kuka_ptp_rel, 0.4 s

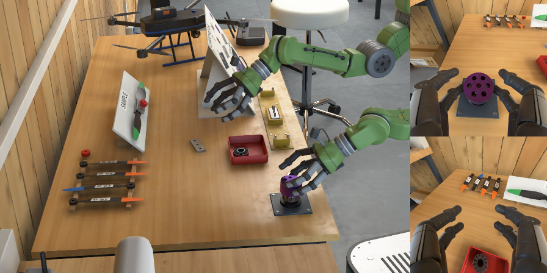R joints -3 -23 64 70 21 -64 104, 660 -156 179, 83 9 -55, 11 -99 0, 60, tips 18 -38 147, 18 38 147, -18 38 147, -18 -38 147. L joints -9 -49 66 76 15 -43 96, 545 115 79, 81 -17 -56, -21 -98 -1, 72, tips 19 44 147, 18 -44 147, -18 -34 150, -18 34 149. Torso joints 633. Base. Camera 1106 1453 994, -22 -85 -48, -96 27 -4

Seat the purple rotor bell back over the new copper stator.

R: PTP_REL {A1 -0.01, A2 -0.06, A3 0.03, A4 0.05, A5 -0.01, A6 -0.01, A7 0.01}
R: GRIP(59.9)
L: PTP_REL {A1 -0.42, A2 0.67, A3 0.63, A4 -0.99, A5 -0.34, A6 -2.37, A7 1.49}
L: GRIP(72.4)
